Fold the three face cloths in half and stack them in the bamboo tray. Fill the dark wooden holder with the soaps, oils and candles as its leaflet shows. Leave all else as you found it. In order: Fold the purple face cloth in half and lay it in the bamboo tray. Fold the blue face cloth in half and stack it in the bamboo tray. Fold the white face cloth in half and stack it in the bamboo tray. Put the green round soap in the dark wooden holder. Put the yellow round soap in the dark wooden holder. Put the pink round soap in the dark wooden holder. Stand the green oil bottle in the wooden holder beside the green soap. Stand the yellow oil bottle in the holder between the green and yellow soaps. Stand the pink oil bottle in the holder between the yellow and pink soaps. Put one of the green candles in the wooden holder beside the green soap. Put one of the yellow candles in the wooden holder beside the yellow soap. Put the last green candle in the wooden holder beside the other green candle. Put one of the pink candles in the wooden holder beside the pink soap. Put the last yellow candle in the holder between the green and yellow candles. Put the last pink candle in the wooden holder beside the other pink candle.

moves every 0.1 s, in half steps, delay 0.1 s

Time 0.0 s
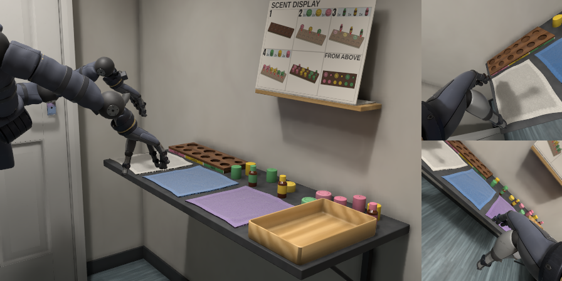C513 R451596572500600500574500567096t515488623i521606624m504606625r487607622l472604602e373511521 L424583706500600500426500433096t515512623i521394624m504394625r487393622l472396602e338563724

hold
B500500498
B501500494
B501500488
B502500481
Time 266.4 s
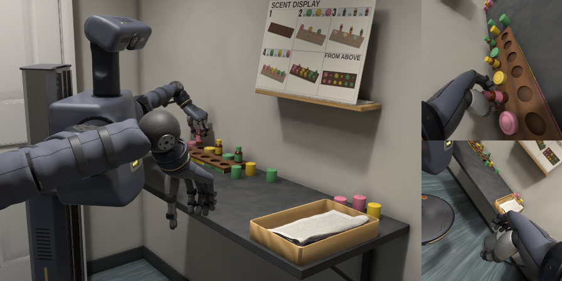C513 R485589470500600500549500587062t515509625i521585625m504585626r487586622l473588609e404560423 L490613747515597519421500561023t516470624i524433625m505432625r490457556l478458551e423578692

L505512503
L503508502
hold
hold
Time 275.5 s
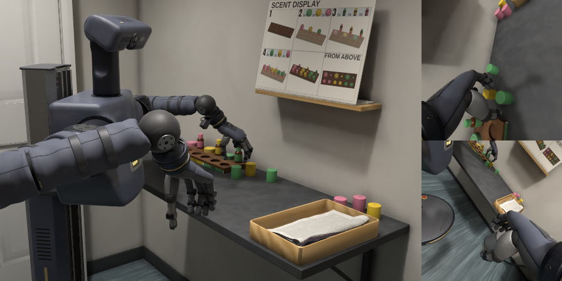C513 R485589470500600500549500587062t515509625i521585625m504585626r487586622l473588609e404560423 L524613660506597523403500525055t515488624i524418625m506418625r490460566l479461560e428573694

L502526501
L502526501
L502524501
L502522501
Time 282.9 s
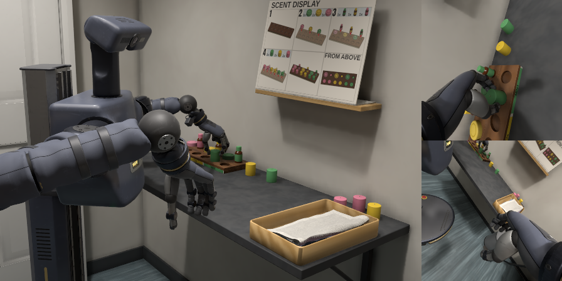C513 R485589470500600500549500587062t515509625i521585625m504585626r487586622l473588609e404561423 L507618698503597524401500511032t515475624i524429625m506429625r490458556l478458551e403579684

L500506500
L500504500
L500504500e501508498
L500504500
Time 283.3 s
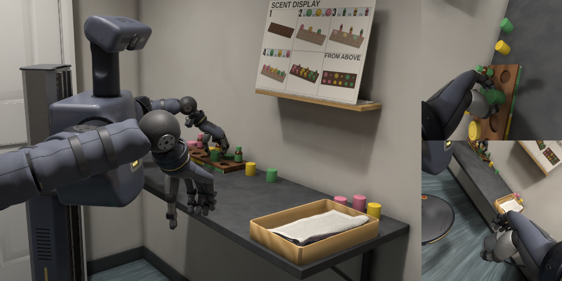C513 R485589470500600500549500587062t515509625i521585625m504585626r487586622l473588609e404561423 L507619698503597524401500511032t515475624i524429625m506429625r490458556l478458551e403580684

hold
hold
L500500500
hold
Lt502487497i498507498m500505499r499499499
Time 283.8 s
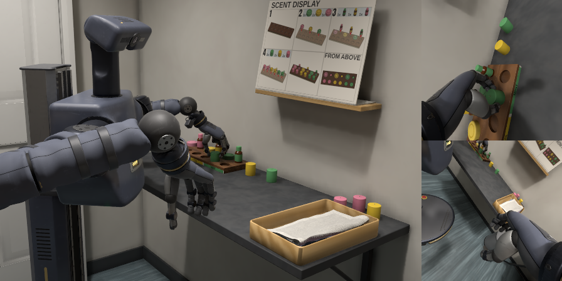C513 R485589470500600500549500587062t515509625i521585625m504585626r487586622l473588609e404560423 L507620698503597524401500511032t515475624i524429625m506429625r490458556l478458551e403580684

hold
Lt502490498i499505499m500504499
Lt500497500i500502500m500501500r501500500
Lt500501500i501499500m500499500r501501501
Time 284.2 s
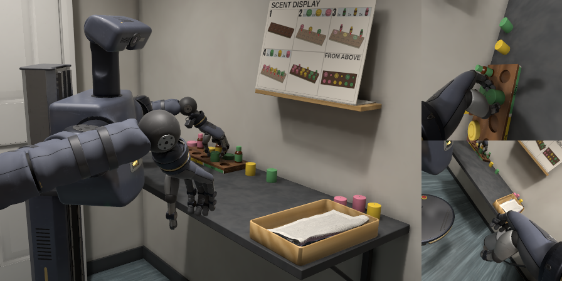C513 R485589470500600500549500587062t515509625i521585625m504585626r487586622l473588609e404560423 L507620698503597524401500511032t516476624i523429625m506429625r489457556l478458551e403580684

Lt500502500i501498500m500498500
Lt500503500i500497500m500497500
Lt500502500i500498500
Lt500502500m500499500l500500501
Lt500502500r500501504l500501501
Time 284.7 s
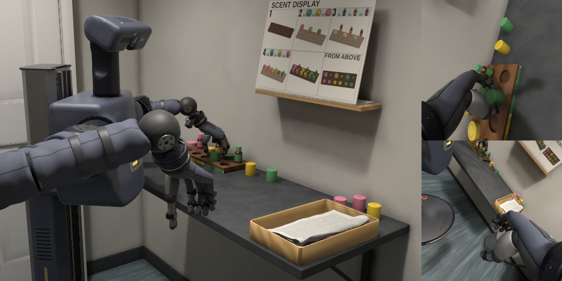C513 R485589470500600500549500587062t515509625i521585625m504585626r487586622l473588609e404560423 L507620698503597524401500511039t515479624i524426625m506425625r491458556l478458551e403580684

Lt500504500i500498500m500498500l501502505
Lr500501507l501502506
Ll500501504
Lr499501504l500500502
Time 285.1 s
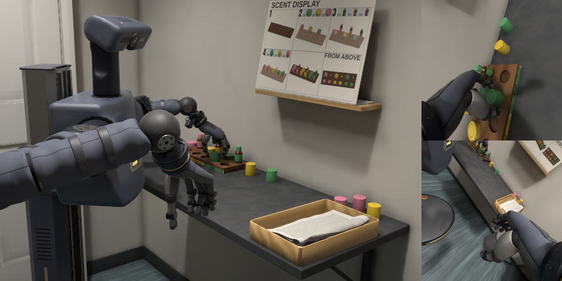C513 R485589470500600500549500587062t515509625i521585625m504585626r487586622l473588609e404560423 L507620698503597524401500511044t515482624i524424625m506424625r491459562l479460556e403580684

Lt500502500i500498500m500498500r499500502l500500502
Lr500500502
hold
Ll500500501
L500498500t500501500
L498494499l501501501
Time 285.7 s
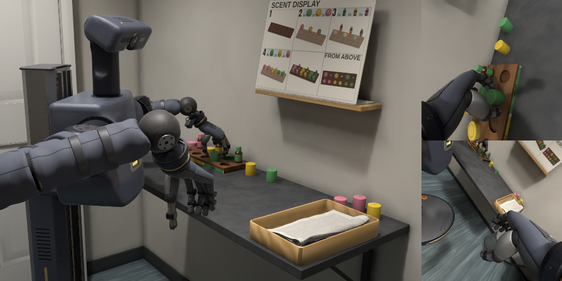C513 R485589470500600500549500587062t515509625i521585625m504585626r487586622l473588609e404560423 L507620698503597524401500511048t515484624i524422625m506422625r490459566l478460559e403580684

L498490499i499499500
L498486499
L498482499t500501500i500499500m500499500
L499480497
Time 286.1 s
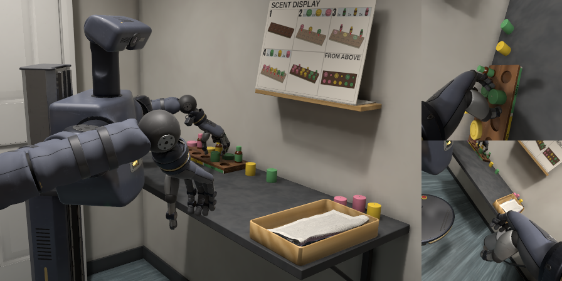C513 R485589470500600500549500587062t515509625i521585625m504585626r487586622l473588609e404560423 L506617698503597524401500511048t515485624i523422625m506422625r490460566l479461559e403580684

L499482497i500499500
L498482499
L498480499t500501500i500499500m500499500
L497480498
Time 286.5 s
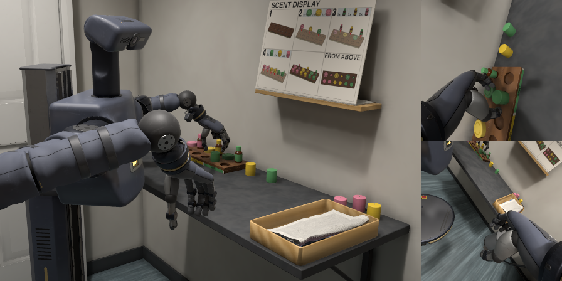C513 R485589470500600500549500587062t515509625i521585625m504585626r487586622l473588609e404560423 L506612697503597524401500511050t515486624i524421625m506421625r490460566l479461559e403579685

L497480498i500499500e500506500
L498484499
L498488499
hold
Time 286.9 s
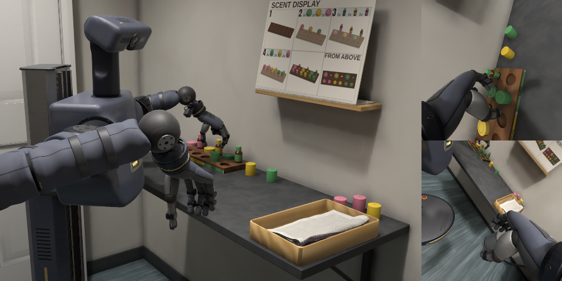C513 R485589470500600500549500587062t515509625i521585625m504585626r487586622l473588609e404561423 L506609697503597524401500511052t515486624i524420625m506420625r490460566l479461559e403579685

L500498500
hold
hold
L508498491t500501500m500499500
L516498480500502500500i500499500
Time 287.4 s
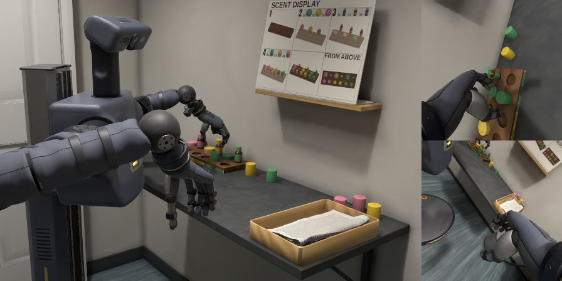C513 R485589470500600500549500587062t515509625i521585625m504585626r487586622l473588609e404561423 L506608697503597524401500511052t515486624i524420625m506420625r490460566l479461559e404579685

L525498471
L531498465500504500500t500501500m500499500
L535498459
L538498458500504500500t500501500i500499500
